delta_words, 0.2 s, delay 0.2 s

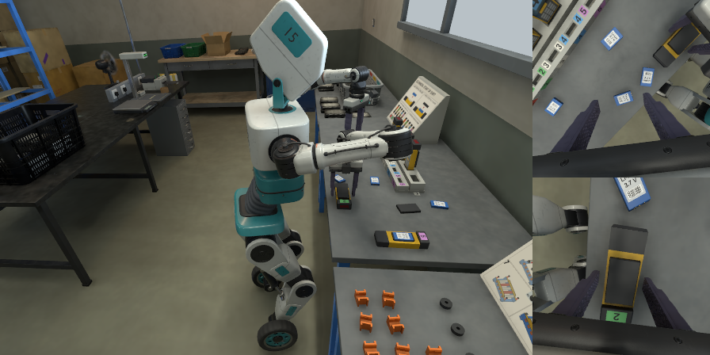R 287 743 1032, 0 100 0, 99 0 -14, 77. L 366 557 1243, 0 100 0, -74 0 -68, 77. Base. Camera 1595, -3 53 85, 100 6 0

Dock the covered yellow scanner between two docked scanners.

R down 16 tipaway 0 close 40 L right 0 B500500500
